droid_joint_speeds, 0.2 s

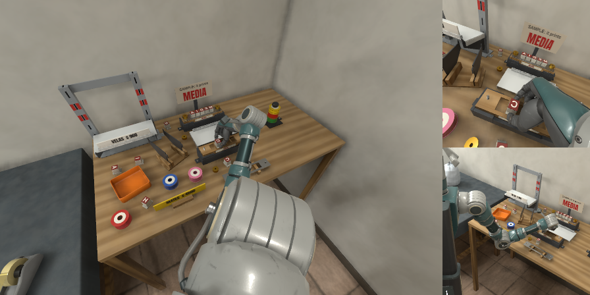R joints 12 22 84 94 29 -97 -24, 269 -622 872, 27 26 -93, 70 -72 0, 18, tips 16 23 124, 15 68 125, 7 45 64, -10 43 56, -22 41 52. Torso joints 724. Base. Head -72 47. Camera 76 -82 1446, 22 -65 -73, -95 -32 0

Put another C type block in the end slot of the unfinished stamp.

[0.00, 0.00, 0.00, 0.00, 0.00, 0.00, 0.00, 0.80, 0.000, 0.005, 0.000, 0.000, 0.000, 0.000, 0.000, -0.012, 0.028, 0.000, -0.005, 0.021, 0.002, -0.007, 0.018, 0.000, 0.000, 0.000, 0.00, 0.00, 0.00]
